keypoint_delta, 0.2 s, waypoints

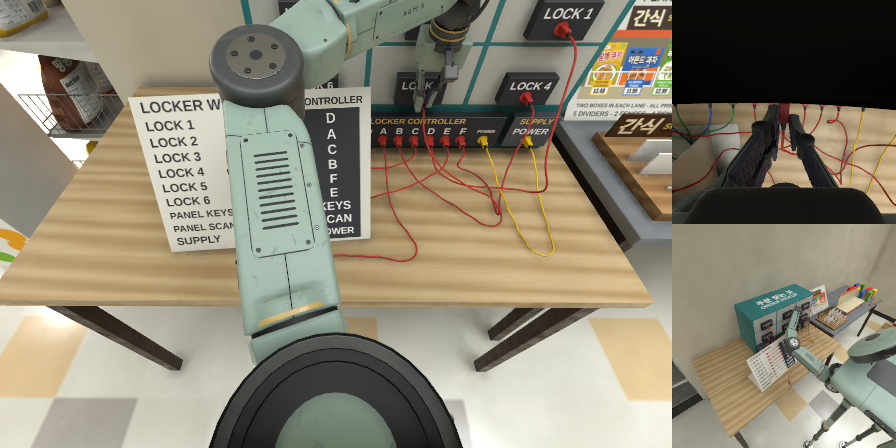R 190 374 617, -1 97 24, 100 0 2, 12. Base. Head 0 53. Camera 561, 0 80 60, 100 0 0

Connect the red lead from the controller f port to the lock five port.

R500503516512500499488500499 B500500500
